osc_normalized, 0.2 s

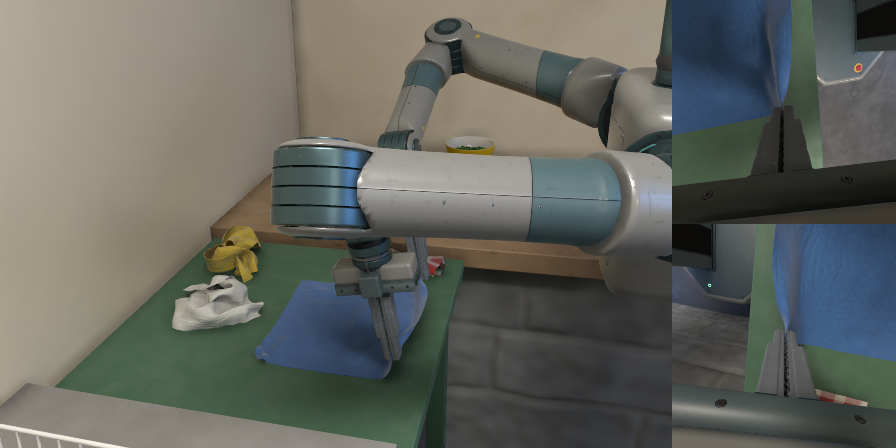R 444 -158 53, -18 0 -98, 98 0 -18, 2. L 444 128 54, -18 0 -98, -98 0 18, 2. Base. Camera 241 1066 694, 27 -88 -39, -96 -28 -4

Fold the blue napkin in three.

[0.089, 0.002, 0.055, -0.001, 0.100, -0.002, 1.00, 0.089, -0.003, 0.055, -0.006, 0.108, 0.000, 1.00, 0.000, 0.000, 0.000]
